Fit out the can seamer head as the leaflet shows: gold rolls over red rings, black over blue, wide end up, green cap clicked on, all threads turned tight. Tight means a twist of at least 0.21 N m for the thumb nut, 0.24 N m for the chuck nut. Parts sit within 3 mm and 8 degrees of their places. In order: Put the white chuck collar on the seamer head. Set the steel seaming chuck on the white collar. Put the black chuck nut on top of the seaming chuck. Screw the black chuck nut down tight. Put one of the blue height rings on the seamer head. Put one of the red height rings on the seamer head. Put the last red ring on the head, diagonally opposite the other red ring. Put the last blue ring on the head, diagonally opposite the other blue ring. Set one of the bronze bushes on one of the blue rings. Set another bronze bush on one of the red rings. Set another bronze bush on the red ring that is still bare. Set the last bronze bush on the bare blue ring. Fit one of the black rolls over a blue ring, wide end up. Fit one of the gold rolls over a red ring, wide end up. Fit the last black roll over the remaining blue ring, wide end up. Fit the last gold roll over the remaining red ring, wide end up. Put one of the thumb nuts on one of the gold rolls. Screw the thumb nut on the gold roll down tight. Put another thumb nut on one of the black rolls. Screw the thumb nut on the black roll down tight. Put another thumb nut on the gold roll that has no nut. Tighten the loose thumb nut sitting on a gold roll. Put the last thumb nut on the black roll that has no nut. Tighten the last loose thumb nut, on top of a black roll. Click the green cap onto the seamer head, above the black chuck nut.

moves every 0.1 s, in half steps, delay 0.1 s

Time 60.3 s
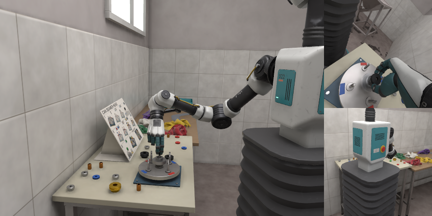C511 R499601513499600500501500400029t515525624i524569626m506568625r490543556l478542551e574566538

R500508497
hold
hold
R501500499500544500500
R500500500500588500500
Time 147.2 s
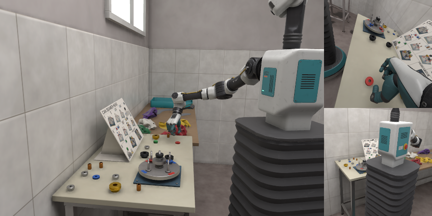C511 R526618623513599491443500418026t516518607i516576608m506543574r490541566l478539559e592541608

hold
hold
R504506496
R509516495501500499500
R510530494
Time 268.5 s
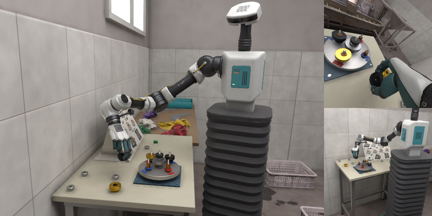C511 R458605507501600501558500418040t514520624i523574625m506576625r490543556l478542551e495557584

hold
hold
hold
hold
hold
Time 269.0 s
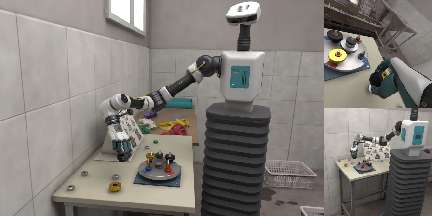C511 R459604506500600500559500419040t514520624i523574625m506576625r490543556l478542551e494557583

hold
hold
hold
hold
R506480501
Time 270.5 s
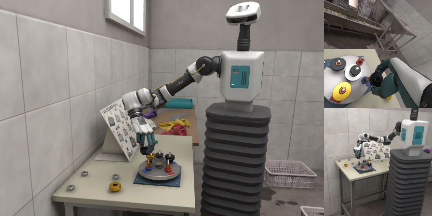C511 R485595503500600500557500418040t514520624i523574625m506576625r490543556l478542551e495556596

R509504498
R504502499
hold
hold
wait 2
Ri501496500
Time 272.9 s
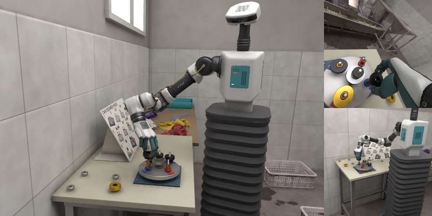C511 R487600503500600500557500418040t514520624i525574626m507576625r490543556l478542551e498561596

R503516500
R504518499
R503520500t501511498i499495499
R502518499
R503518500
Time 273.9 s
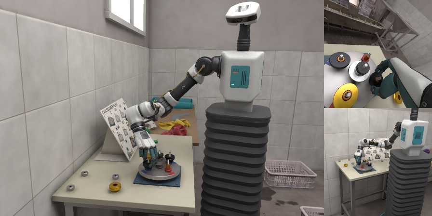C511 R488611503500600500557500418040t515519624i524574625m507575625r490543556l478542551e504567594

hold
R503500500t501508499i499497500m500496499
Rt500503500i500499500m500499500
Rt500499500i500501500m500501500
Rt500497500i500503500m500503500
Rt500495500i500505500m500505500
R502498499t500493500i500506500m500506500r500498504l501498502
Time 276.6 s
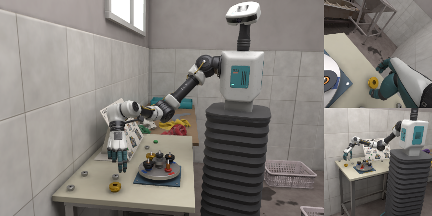C511 R460606481501600501516501401057t515510625i523583626m507583626r490540566l479539560e504566567

R477520482500512503500
R492516494
R499510498
hold
hold
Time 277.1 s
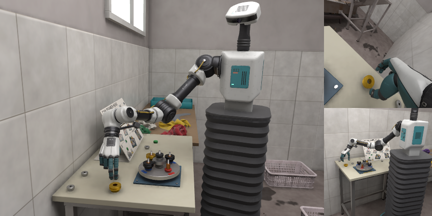C511 R455611478500600501508501400057t515510625i523583626m507583626r490540566l479539560e506565559

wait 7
R503496503
hold
hold
R504494502
hold
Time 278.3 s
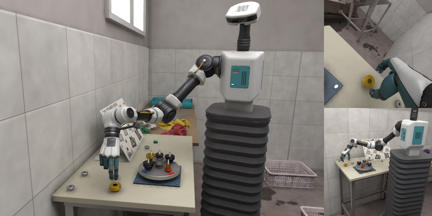C511 R455611478500600501508501400057t515510625i523583626m507583626r490540566l479539560e506565559

hold
R503506500499502498500
R504516499
R506528501497500500500
R506536501
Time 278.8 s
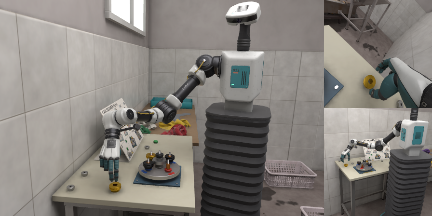C511 R455613477500600500508500400057t515510625i523583626m507583626r490540566l479539560e506565559

R504540502
R503536500
R501528502
R503520500t500506500i500494500m500494500
R503510500t500512500i500488500m500488500
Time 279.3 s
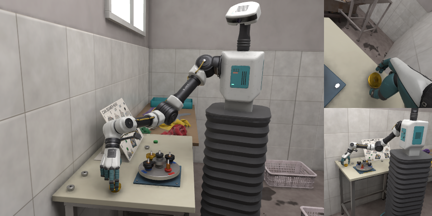C511 R456623477500600500508499400057t515511625i523583626m507583626r490540566l479539560e508566557

R504504502t500512500m500488500
Rt500510500i500495500m500494500
R503498503t500501499m500498499
Rt501505499i500497499m499496498r500500499l500500499
Rt501510498i500494499m499494498r500500497l501500497
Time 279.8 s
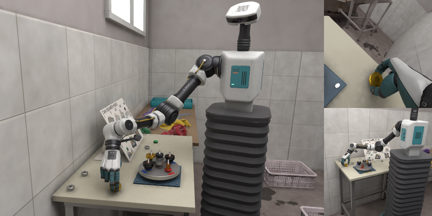C511 R456624477500600499508499400042t515518625i523574626m507575626r490540566l479539560e508566556

Rt501512498m500494498
Rt501512498i499494499m500493498r500500497l501501497
Rr500500497l501500497
Rl500500498
Rr500500497l500500498
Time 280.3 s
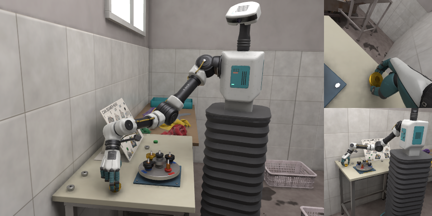C511 R456624477500600499508499400040t515518624i523573625m506574625r490540561l479539555e508566556

R501490502
R501480502t500512498r500501497l500501498
R507456502500502500500
R515426506
R532412513500506500500r499501498l500501499
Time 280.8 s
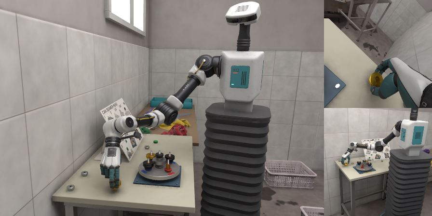C511 R456619478500600500507500400040t515518624i523573625m506574625r490541558l479540553e508567558

R553418523500510500500
R577434532500512500500
R593448540500516500500r500502499l500501499
R603460542502518499500
R606468542502518499500
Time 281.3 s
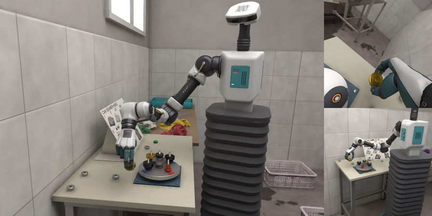C511 R472603485499600499497499400040t515518624i523573625m506574625r490542556l478542551e509572575

R606472542500518500500
R608472542500520500500
R606474542502520499500
R601476540502518499500
R584482535502514499500
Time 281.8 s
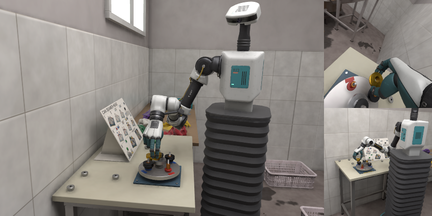C511 R499596496499600499480499402040t515518624i523573625m506574625r490543556l478542551e524582587

R560492522502510499500
R536500512502506499500
R517504504
R506504501
hold
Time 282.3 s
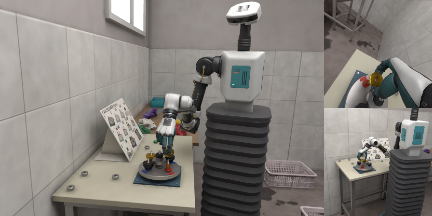C511 R509596501500600500473500404040t515518624i523573625m506574625r490543556l478542551e543588586

hold
hold
hold
hold
hold
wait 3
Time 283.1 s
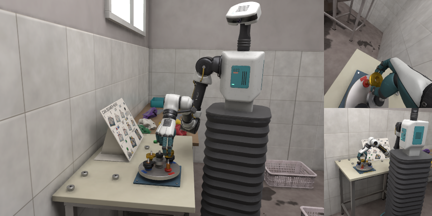C511 R509596501500600500473500404040t515518624i523573625m506574625r490543556l478542551e543588586

R503498497
hold
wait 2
R503500497
R502506496
R502512496
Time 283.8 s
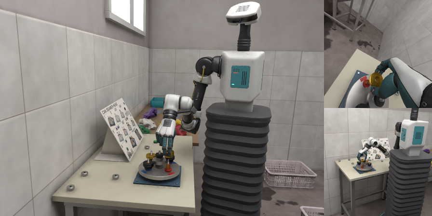C511 R510596500500600500473500404040t515518624i523573625m506574625r490543556l478542551e543588586

R502512499
R503512500
R503510500
R502514499
R502518499
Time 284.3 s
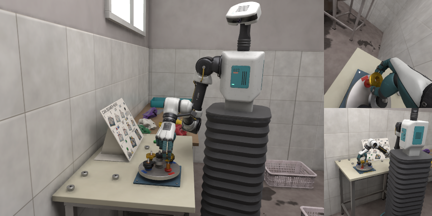C511 R509601500500600500473500404040t515518624i523573625m506574625r490543556l478542551e545588587

R503520500
R503520500
R503518500
R503518497
R503520497
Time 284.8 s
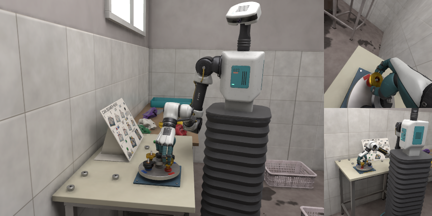C511 R510606500500600500473500404040t515518624i523573625m506574625r490543556l478542551e547589589

R502520499
R502514499
R502506499
R502500499
hold
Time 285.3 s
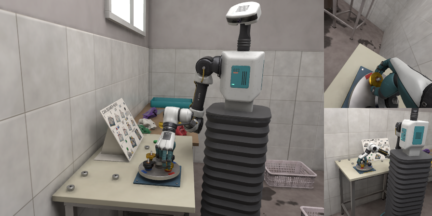C511 R510611500500600500473500404040t514518624i523573625m506574625r490543556l478542551e549589590

hold
R502500499t500506499i500497499m500497499
Rt500499500i500499500m500499500
Rt500498500i500502500m500502500
Rt500496500i500505500m500504500
Rt500494500i500509500m500507500r500499502l500499501
Rt500496500i500507500m500506500r500497503l501498505
Rr500498506l500499503
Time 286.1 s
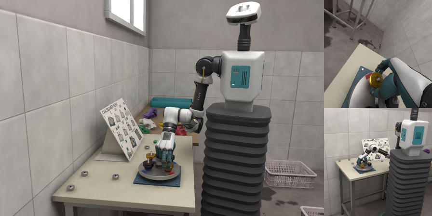C511 R509611500500600500473500404052t514513624i524580625m506579625r490542557l478541551e549589590

Rt501500500m500501500r500499504l501498506
hold
Rr500500502
R502490499r500500502l500500502
R502482499r500500502
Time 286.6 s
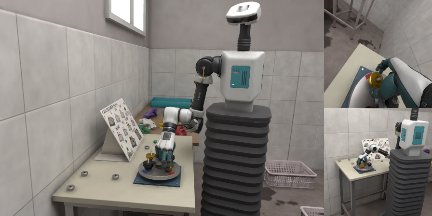C511 R509611500500600500473500404055t515512624i523582625m506581625r490540562l479539558e549589590

R502466499r500500502
R502452499r500500502
R492446496500502500500t500505500i500495500m500495500r500500502
R475454495500506500500
R448466491500510500500t500505500i500495500m500495500
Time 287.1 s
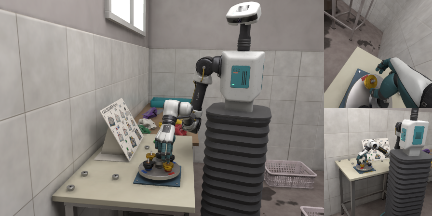C511 R508601500500600499472500404050t515514624i523579625m506579625r490540565l478539559e545588588

R420478489500516500500t500501500i500499500m500499500
R402486488500520500500t500505500i500498500m500498500r500500499l501500499
R394492492500522500500t500502500m500499500r500500501l501500500
R393496493500524500500t500503500i500498500m500498500r500499500
R392498496500526503500t499500500m500499500r500500501l500500501
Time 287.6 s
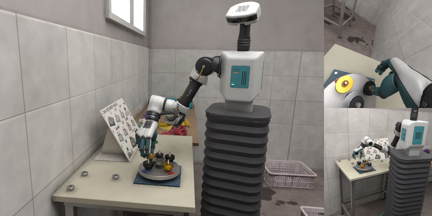C511 R485598498500600500458500409041t515519624i523575625m506575625r490540566l479539559e522580590

R393502500500526503500m500500501
R393506503500526503500t500499500m500501500
R392508504500526500500
R393510506500526500500
R394512510500526503500
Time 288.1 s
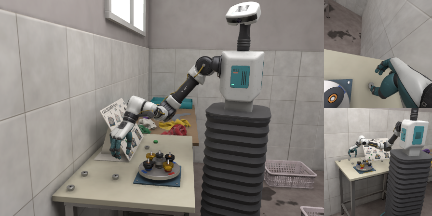C511 R455600498501600500437501423041t515519624i523575625m506575625r490540566l479539560e506570587

R394514513500528503500
R396516516500528503500
R397518521500528503500
R401524525500528503500
R408528527501528502500
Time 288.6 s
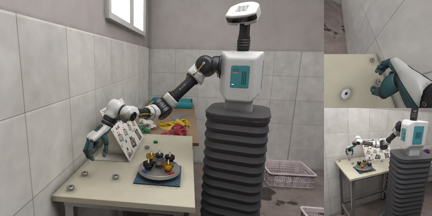C511 R430604502500600500421500438041t515518624i523575625m506575625r490540566l479539560e502566579

R428530523501524502500
R454530517500516503500
R481526511500508503500
R497516505
R503506500
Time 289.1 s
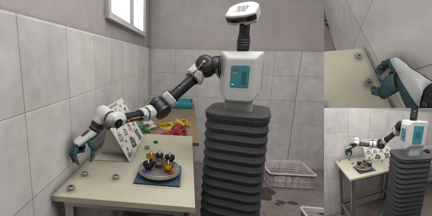C511 R416612507500600500413500451041t515518624i523575625m506575625r490540566l479539560e500563570

hold
hold
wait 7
R503494503
hold
R503494503
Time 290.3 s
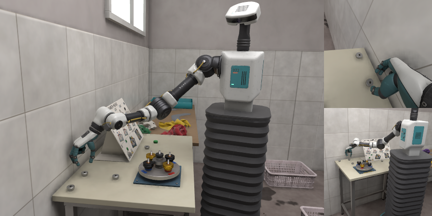C511 R416613507500600500413500451041t515518624i523575625m506575625r490540566l479539560e500563570

hold
hold
R503504503
R502516506
R504528505
R504536505
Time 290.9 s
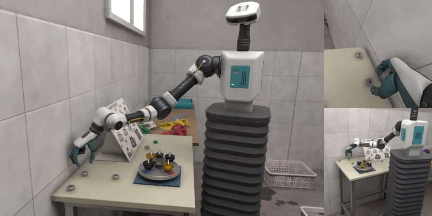C511 R415614508500600500413500451041t515518624i523575625m506575625r490540566l479539560e500563570

R504538502
R504538502
R503528500
R503520500500500500500t500506500i500494500m500494500
R503510500t500512500i500488500m500488500
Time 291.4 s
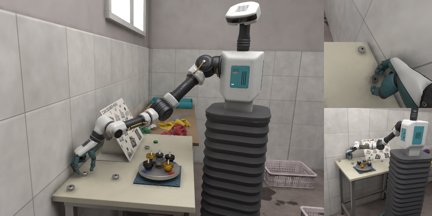C511 R416625508500600500413500451041t515519624i523574625m506575625r490540566l479539560e502564566

R503504503t500512500i500488500m500488500
R503500503t500502500i500499500m500499500
Rt500503499i500500499m500501499r500500498l500500499
Rt501508497i499498498m500499498r500500497l500500497
Rt501509497i499496498l501500497
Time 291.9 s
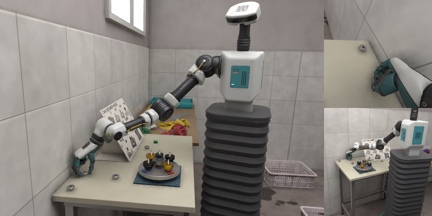C511 R416626508500600500413500451026t515526625i524567626m506567625r490540566l479539560e503564565

Rt501510498i499493499m500495499r500500497
Rt500509498r500500497l501501497
hold
Rr500500497l500500498
Rt501509498r500500497l500500498
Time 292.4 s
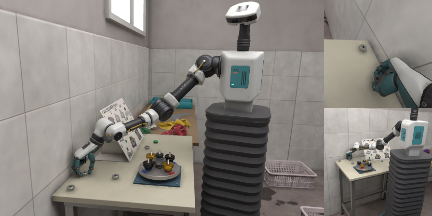C511 R415626508500600500413500451023t515528624i524566625m506566625r490540561l479540555e503564565

R503490500
R503478500r500501497l500501498
R506452501500498500500
R514420501500492500500
R531406500500478500500r499501499l500501499
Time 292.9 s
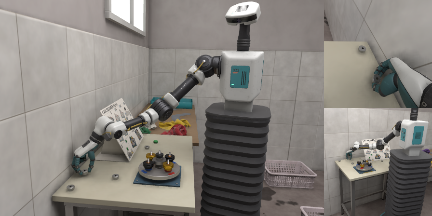C511 R416623508500600500413500450023t515528624i524566625m506566625r490541557l479541552e502564567

R553412498500458500500
R576428494499442498500
R590444492499430498500r500502499
R599456490499422498500
R602464491500420497500
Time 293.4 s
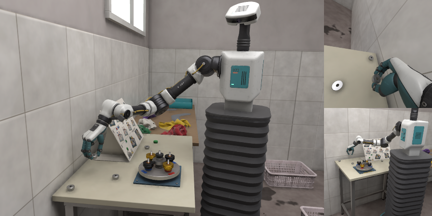C511 R429604507499600500437499422023t515528624i524566625m506566625r490542556l478542551e497560587

R599466490500422497500
R597468492499424498500
R584474492499434498500
R563486494499450498500
R539494496500470497500
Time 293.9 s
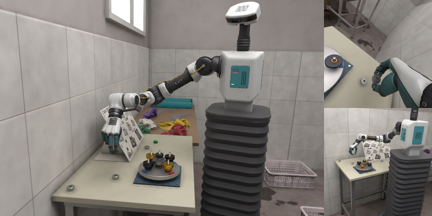C511 R453597505499600500498500400023t515528624i524566625m506566625r490543556l478542551e492551598

R519502497500486497500
R509502498
R504500499500498500500
R503498500
hold
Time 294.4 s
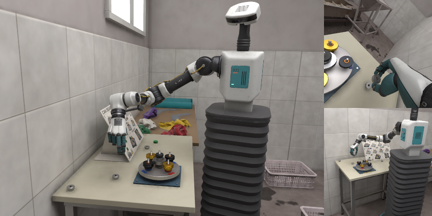C511 R458597504500600500512500401023t515528624i524566625m506566625r490543556l478542551e492551598

hold
hold
hold
R502496499
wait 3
B496501500
B484503501
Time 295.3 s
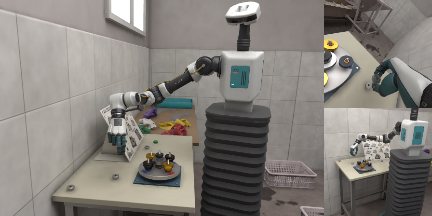C511 R458597504500600500512500401023t515528624i524566625m506566625r490543556l478542551e492551597

B469507502
B457509502
B452510502
B453510502
R497500497 B462509502
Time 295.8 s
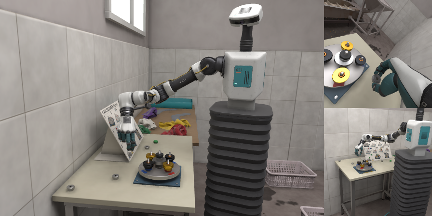C511 R470597521500600500513500401023t515528624i524566625m506566625r490543556l478542551e504550616

B478505501
hold
hold
hold
hold
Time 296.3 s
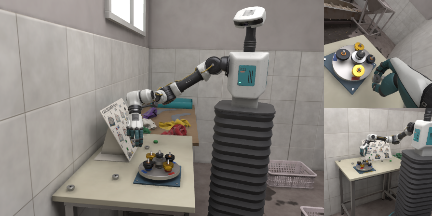C511 R474598526500600500513500401023t515528624i524566625m506566625r490543556l478542551e508553618

hold
hold
hold
hold
hold
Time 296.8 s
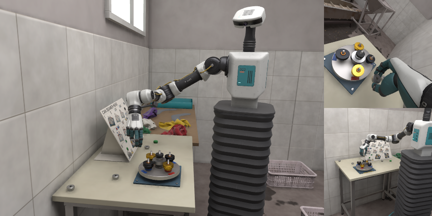C511 R474597527500600500513500401023t515528624i524566625m506566625r490543556l478542551e507551620

hold
hold
R506490501500498500500
R511486501500494500500
R524488498500484500500
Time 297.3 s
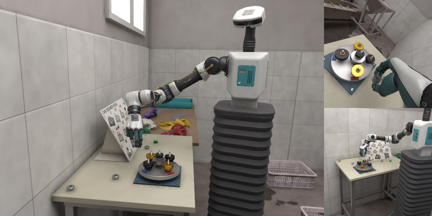C511 R474597526500600500513500401023t515528624i524566625m506566625r490543556l478542551e507551620

R542496494500472500500
R561500492500460500500
R568502491500456500500
R557502494500462500500
R539502497500474500500
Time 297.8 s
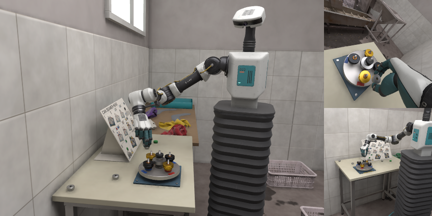C511 R486597525500600500541500409023t515528624i524566625m506566625r490543556l478542551e509555616

R520504499500486500500
R510504500
R503502500
R503498500
hold
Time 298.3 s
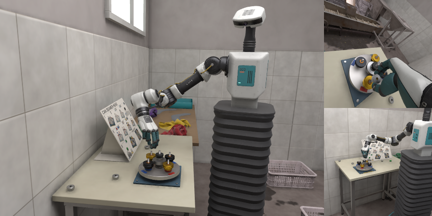C511 R489598525500600500549500413023t515528624i524566625m506566625r490543556l478542551e510557615

hold
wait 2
Ri499494498m500495498
hold
hold
R503504500
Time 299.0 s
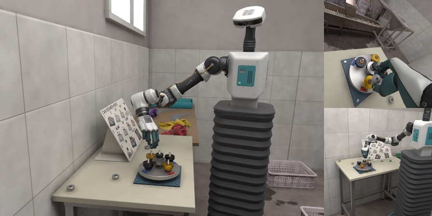C511 R490598525500600500549500413023t515528624i524566625m506565625r490543556l478542551e510557615

R503510500
R503512500
R502512499
R502512499
R503512500
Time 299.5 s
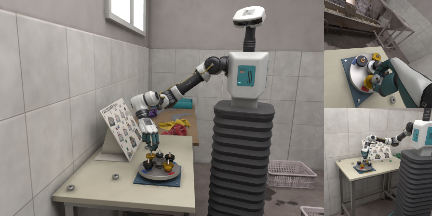C511 R490602525500600500549500413023t515528624i524566625m506565625r490543556l478542551e511558615

R503512500
R503514500
R502510499
R502506499
hold
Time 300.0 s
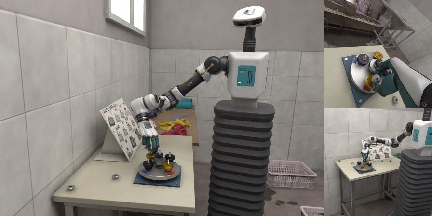C511 R490605525500600500549500413023t515527624i524565625m506565624r490543556l478542551e513561614

R503500500
hold
hold
R500500500500536500500
R501500502500570500500
R501500502500590500500
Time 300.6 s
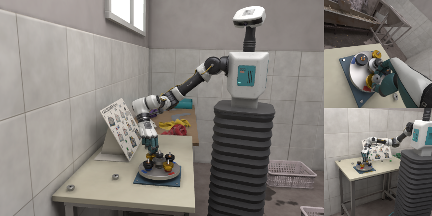C511 R489605525500600500535500406023t515527624i524565625m507565624r490543556l478542551e513561616

R501500502500590500500
R503500500500592500500
R503502500501596502500
R501502502501604502500
R501500502501610502500
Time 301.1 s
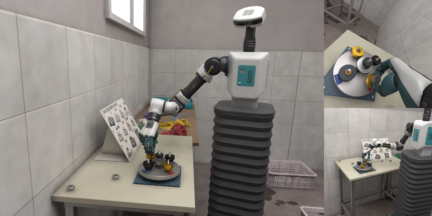C511 R490605525500600500458500409023t515528624i524566625m507565624r490543556l478542551e524569622

R501500502501616502500
R501502502501622502500
R503502500503624500500
R503502500503626500500
R503500500503626500500
